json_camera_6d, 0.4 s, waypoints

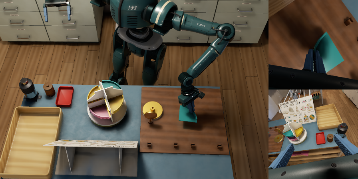R -407 -376 1630, 7 100 -1, -100 7 1, 110. L 313 110 1672, 25 77 58, -80 51 -33, 4. Base. Camera 1527, -2 -57 -82
{"right": {"position": [-0.407, -0.376, 1.630], "rotation": [-0.007, -0.010, -1.000, -0.998, 0.066, 0.006], "gripper": 0.110}, "left": {"position": [0.313, 0.110, 1.672], "rotation": [0.550, 0.377, -0.745, -0.796, 0.508, -0.330], "gripper": 0.004}, "base": [0.000, 0.000, 0.000]}

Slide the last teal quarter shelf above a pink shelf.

{"right": {"position": [-0.407, -0.376, 1.630], "rotation": [-0.007, -0.010, -1.000, -0.998, 0.066, 0.006], "gripper": 0.110}, "left": {"position": [0.231, 0.112, 1.600], "rotation": [0.173, 0.518, -0.838, -0.979, 0.180, -0.090], "gripper": 0.000}, "base": [0.000, 0.000, 0.000]}
